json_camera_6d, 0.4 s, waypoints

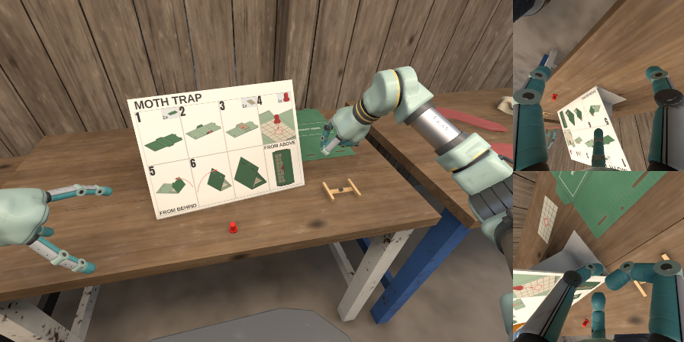R 194 -75 703, -33 37 87, 38 90 -23, 9, tips 0 0 146, 16 9 109, -17 10 108. L -339 110 476, 26 39 88, -96 13 23, 142, tips 0 82 147, 71 -41 147, -71 -41 147. Base. Camera 512, 0 -77 -64
{"right": {"position": [0.194, -0.075, 0.703], "rotation": [0.864, -0.250, 0.438, 0.378, 0.896, -0.234], "gripper": 0.009, "thumb": [0.000, 0.000, 0.146], "index": [0.016, 0.009, 0.109], "middle": [-0.017, 0.010, 0.108]}, "left": {"position": [-0.339, 0.110, 0.476], "rotation": [0.027, 0.912, -0.410, -0.964, 0.132, 0.230], "gripper": 0.142, "thumb": [0.000, 0.082, 0.147], "index": [0.071, -0.041, 0.147], "middle": [-0.071, -0.041, 0.147]}, "base": [0.000, 0.000, 0.000]}

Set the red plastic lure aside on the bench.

{"right": {"position": [0.165, -0.075, 0.730], "rotation": [0.864, -0.250, 0.438, 0.378, 0.896, -0.234], "gripper": 0.009, "thumb": [0.000, 0.000, 0.147], "index": [0.016, 0.009, 0.109], "middle": [-0.017, 0.010, 0.109]}, "left": {"position": [-0.339, 0.111, 0.477], "rotation": [0.027, 0.912, -0.410, -0.964, 0.132, 0.230], "gripper": 0.142, "thumb": [0.000, 0.082, 0.147], "index": [0.071, -0.041, 0.147], "middle": [-0.071, -0.041, 0.147]}, "base": [0.000, 0.000, 0.000]}
